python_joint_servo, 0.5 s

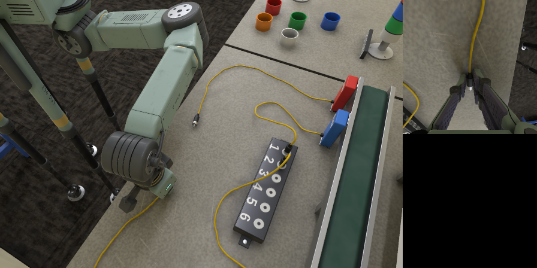R joints 12 106 88 90 75 104 20, 520 -416 21, 6 21 -98, -84 54 6, 14. Torso joints 571. Camera 633 -666 634, -5 55 -83, 100 6 -1
arm.servo_j([0.217, 1.848, 1.532, 1.579, 1.305, 1.822, 0.344])
arm.gripper.move(0.014)
torso.move(0.571)

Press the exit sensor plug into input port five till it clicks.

arm.servo_j([0.170, 1.881, 1.487, 1.625, 1.310, 1.781, 0.256])
arm.gripper.move(0.000)
